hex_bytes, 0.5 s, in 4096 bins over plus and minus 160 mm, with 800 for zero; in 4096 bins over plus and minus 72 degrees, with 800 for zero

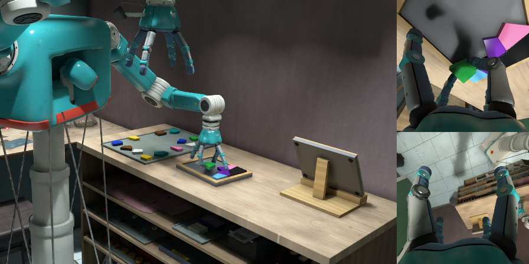R -76 172 1080, 0 100 0, 36 0 93, 126, tips 0 -73 123, 72 0 123, 0 72 123, -72 0 123. L 66 619 1716, -1 100 -5, 69 4 72, 36, tips 0 24 123, 83 0 118, 0 -25 123, -83 0 118. Base. Camera 676, 1 28 96, 100 -5 0

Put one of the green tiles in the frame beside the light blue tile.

8008008008008008000008008008008008008008008008008008008007817EE855804804791D64800800800800800800800800800800800800800800800
